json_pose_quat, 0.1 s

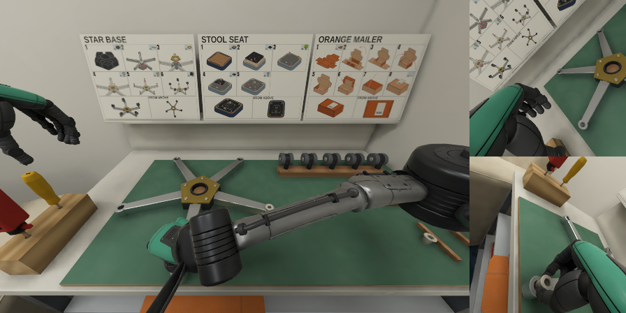R 347 126 63, 8 3 -100, 50 86 7, 5, tips 16 31 124, 16 57 125, 6 45 63, -10 43 56, -22 42 51. L 461 365 283, -1 0 -100, -98 20 1, 62, tips 15 -8 124, 21 -85 126, 4 -85 125, -12 -86 122, -27 -88 109. Base. Head 0 20. Camera 192 0 434, 84 0 -54, 0 -100 0
{"right": {"position": [0.347, 0.126, 0.063], "rotation": [0.036, 0.261, 0.964, 0.024], "gripper": 0.005, "thumb": [0.016, 0.031, 0.124], "index": [0.016, 0.057, 0.125], "middle": [0.006, 0.045, 0.063], "ring": [-0.010, 0.043, 0.056], "little": [-0.022, 0.042, 0.051]}, "left": {"position": [0.461, 0.365, 0.283], "rotation": [0.005, 0.632, -0.775, -0.002], "gripper": 0.062, "thumb": [0.015, -0.008, 0.124], "index": [0.021, -0.085, 0.126], "middle": [0.004, -0.085, 0.125], "ring": [-0.012, -0.086, 0.122], "little": [-0.027, -0.088, 0.109]}, "base": [0.000, 0.000, 0.000], "head": [0.001, 0.352]}

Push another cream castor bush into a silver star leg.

{"right": {"position": [0.349, 0.126, 0.061], "gripper": 0.000, "thumb": [0.016, 0.043, 0.121], "index": [0.018, 0.048, 0.122], "ring": [-0.010, 0.042, 0.056], "little": [-0.021, 0.041, 0.051]}, "left": {"position": [0.461, 0.364, 0.283], "little": [-0.027, -0.087, 0.109]}}
